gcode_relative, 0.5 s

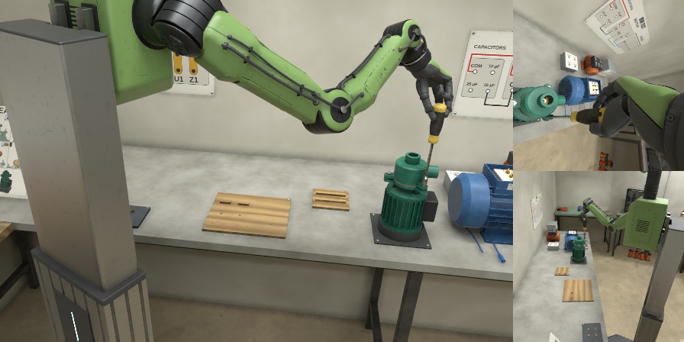R 607 -492 383, -19 -42 -89, 96 -28 -7, 27, tips 14 26 124, 24 68 125, 6 68 125, -10 42 56. Base. Camera -530 -760 767, 72 52 -46, 60 -80 2

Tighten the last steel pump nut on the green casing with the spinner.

G91 G1 X-0.7 Y-2.3 Z0.2 A18.4 B-5.3 C-34.5 S12.0
M100 (ring) 0.0 1.0 0.1
